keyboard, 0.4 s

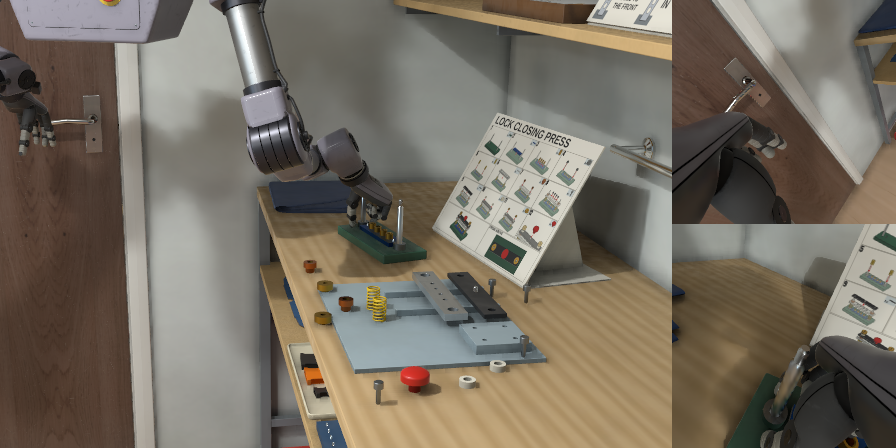R 72 556 2014, -16 94 29, 92 4 38, 22, tips 15 20 124, 23 70 125, 5 44 73, -11 40 65, -27 38 59. L -681 415 2117, 0 100 0, -21 0 -98, 96, tips 15 12 123, 26 -105 124, 5 -106 125, -16 -106 122, -40 -102 103. Base. Camera 589, 0 27 96, 100 -1 0

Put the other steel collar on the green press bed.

R> r10 x13 thumb 0 8 -1 index 0 -6 -1 middle 0 0 -4 ring 0 0 -3 little 0 0 -3
